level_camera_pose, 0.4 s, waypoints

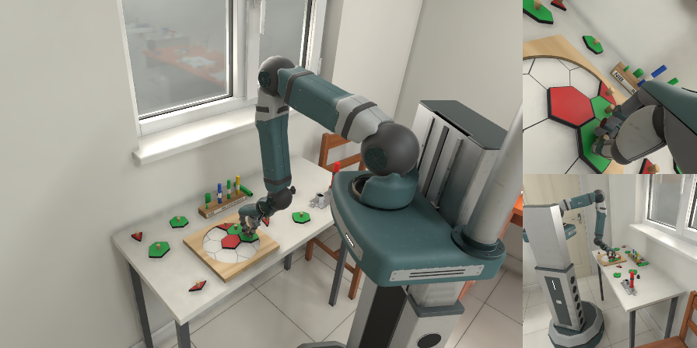R -13 818 948, -2 100 3, -69 -3 72, 8, tips 15 31 125, 23 51 126, 7 58 126. Base. Camera 859, 2 52 85, 100 -4 0
R497704487498600503431497572008t500500500i500500500m500500500 B500500500

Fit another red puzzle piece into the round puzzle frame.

R499697492502600503432499574028t500494500i500517499m500511499
